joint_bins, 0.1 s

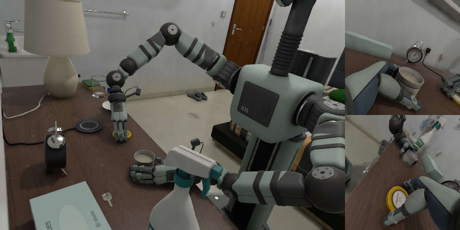R joints 129 36 12 86 -8 -46 -82, 524 -249 813, -10 4 -99, 35 94 0, 81, tips 13 -10 103, 18 89 104, 3 90 105, -11 90 102. L joints 84 32 57 108 -33 37 -26, 541 -44 823, 25 -93 -28, -97 -24 -9, 81, tips 13 10 103, 18 -89 104, 3 -89 105, -10 -90 102. Torso joints 593. Camera 837 438 1281, -55 -71 -44, -82 55 14

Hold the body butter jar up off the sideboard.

128 128 128 128 128 128 128 247 128 130 128 128 126 128 128 126 128 128 126 128 128 128 128 128 128 128 128 250 128 127 128 128 130 128 128 130 128 128 129 128 128
